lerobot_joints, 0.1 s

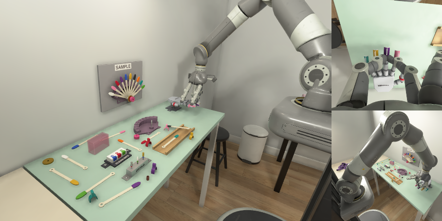R joints 26 38 18 100 -24 53 -118, 602 -105 92, -2 6 -100, -16 98 6, 0, tips 0 -11 176, 30 125 157, 0 9 178, -30 124 158. Torso joints 757. Camera 63 788 423, 61 -70 -37, -74 -67 6
{"j1.pos": 26.2, "j2.pos": 37.9, "j3.pos": 17.7, "j4.pos": 100.4, "j5.pos": -24.4, "j6.pos": 52.6, "j7.pos": -117.5, "grip.pos": 0, "thumb_x.pos": 0.0, "thumb_y.pos": -10.9, "thumb_z.pos": 175.9, "index_x.pos": 30.3, "index_y.pos": 124.5, "index_z.pos": 157.2, "middle_x.pos": 0.0, "middle_y.pos": 8.7, "middle_z.pos": 178.1, "ring_x.pos": -30.3, "ring_y.pos": 123.8, "ring_z.pos": 157.6, "t1.pos": 756.5}

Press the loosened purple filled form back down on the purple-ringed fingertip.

{"j1.pos": 26.1, "j2.pos": 38.3, "j3.pos": 17.6, "j4.pos": 100.5, "j5.pos": -24.4, "j6.pos": 51.9, "j7.pos": -117.2, "grip.pos": 0, "thumb_x.pos": 0.0, "thumb_y.pos": -6.9, "thumb_z.pos": 174.9, "index_x.pos": 30.3, "index_y.pos": 114.6, "index_z.pos": 165.2, "middle_x.pos": 0.0, "middle_y.pos": 3.7, "middle_z.pos": 176.1, "ring_x.pos": -30.3, "ring_y.pos": 117.5, "ring_z.pos": 163.0, "t1.pos": 756.5}
